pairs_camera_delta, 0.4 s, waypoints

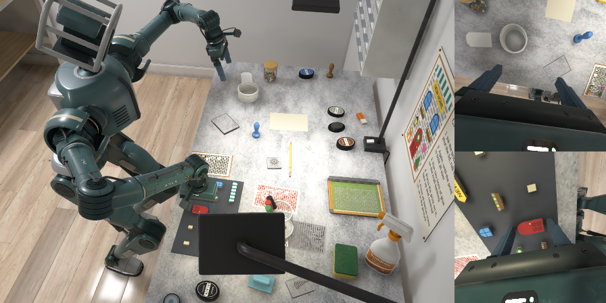R -88 187 1278, 1 68 73, -98 -13 14, 65. L -6 -327 1536, 28 69 67, -17 72 -67, 110. Base. Camera 1086, -2 -68 -73

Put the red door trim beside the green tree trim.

R: position x=+0 y=+0 z=+0 grip=-16 | L: position x=+0 y=+0 z=+0 | base forward=+0 left=+0 turn_left=+0.0
